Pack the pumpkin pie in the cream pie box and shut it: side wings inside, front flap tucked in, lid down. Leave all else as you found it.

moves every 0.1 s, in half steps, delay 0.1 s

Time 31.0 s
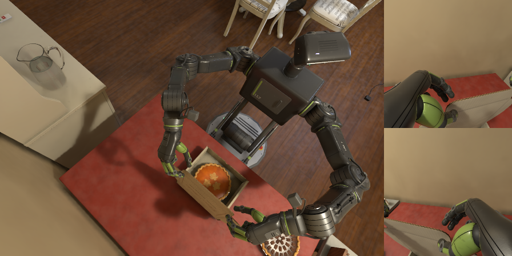C565 R509670288553571453434500425023t515528624i524566625m506565625r490540566l479539559e510672396 L549669256447571546565500576020t515470625i524435625m506435625r490460566l479461560e653668283

R511510495t500503500i500496500m500495500 L492510512t500495500i500505500m500506500
R504504500t500503500i500496500m500495500 Lt500494500i500505500m500506500
R503500503499500503500t500504500i500496500m500495500 L499500503498500501500t499494500i500505500m500506500
R502498506491500508500i500496500m500495500 L504498505491500508500t499494500i500506500m500506500
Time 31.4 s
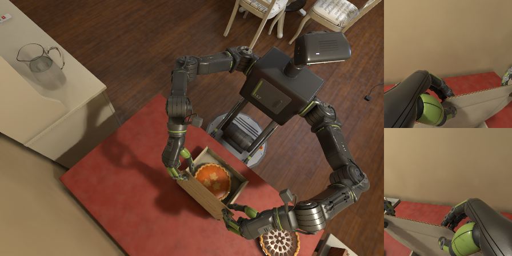C565 R512673286553571453434500425012t515532624i524561625m506558626r490540566l479539559e510674395 L546672258447571547566500575005t515462625i524442626m506443626r490460566l479461560e653669283

R507498510481500517500t500504500i500496500m500494500 L507500510481500517500i500506500m500506500
R511500515471500524500t499504500i500495500 L511500515471500524500t500497499i500502500m500502499
R514502518464500529500t499504500i500495500m500499499 L513502520467500530500t501488495i499504498m500504497r500500499l500500499
R515506520464500529500t500504500i500495500 L514506522466502532500t502480491i498507496m499506495r500500497l500500497
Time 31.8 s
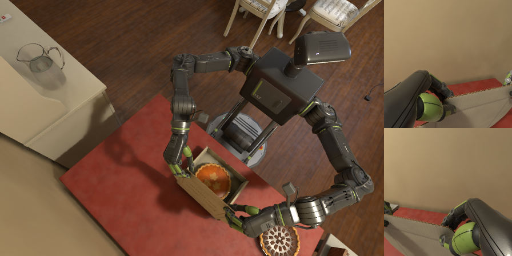C565 R513673287545570444435483426003t515536624i524556625m506553626r490540566l479539559e506677401 L547672259439570537565517574000t515461626i524445626m506447626r490460566l479461560e660672282

R514508518468500527500i500499500 L515508520467502530500t502476490i497511495m499509495l501500497
R513510516470500526500t501506498i499495498m500495498r500500499l500500499 L512508519470502526500t502478491i497512495r500500497
R512514512474500525500t501514495i497491496m500491497r500500497l500500498 L509512516473500523500i497513495r500500497l501499498e534516503
R507516506482502523500t501519491i497487494m499489495l500500497 L503514512474498516500t501480491i497514494l500500498
